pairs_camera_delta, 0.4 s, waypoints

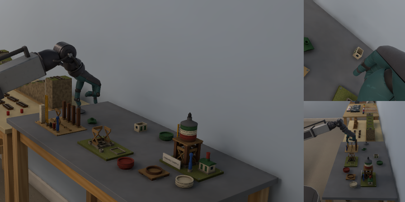R -247 1 1804, -7 96 27, 80 -11 60, 34, tips 15 11 122, 15 82 123, 6 37 87, -8 31 78, -18 32 70. Base. Camera 678, 5 -96 -28

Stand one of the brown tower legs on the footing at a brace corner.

position x=-41 y=-7 z=+85 rotation rx=+0.4 ry=-1.1 rz=-1.1 grip=-14 thumb thumb_x=+0 thumb_y=+10 thumb_z=+0 index index_x=+0 index_y=-11 index_z=+0 middle middle_x=+0 middle_y=+0 middle_z=+0 ring ring_x=+0 ring_y=+0 ring_z=+0 little little_x=+0 little_y=+0 little_z=+1 | base forward=+0 left=+0 turn_left=+0.0
